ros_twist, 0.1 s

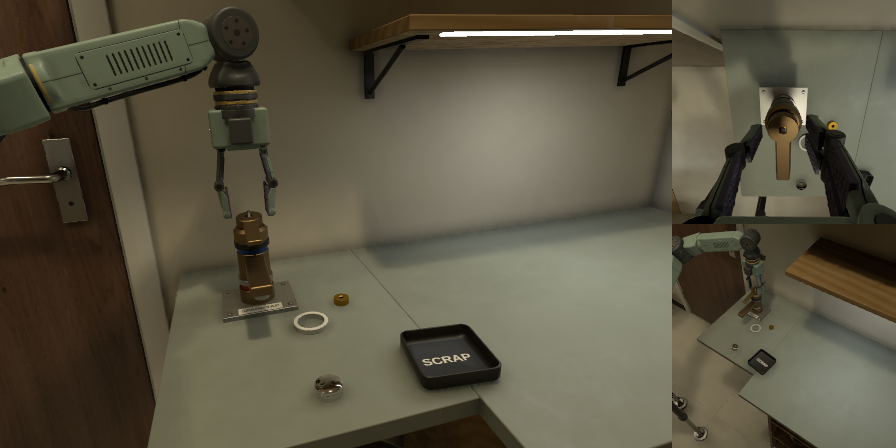R 721 -105 172, 0 0 -100, 24 -97 0, 54. Camera 86 -233 339, 95 -1 -31, -3 -100 -4

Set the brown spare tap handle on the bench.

twist: {linear: {x: 0.000, y: 0.004, z: -0.023}, angular: {x: 0.00, y: 0.00, z: 0.00}}
gripper: {position: 0.048}
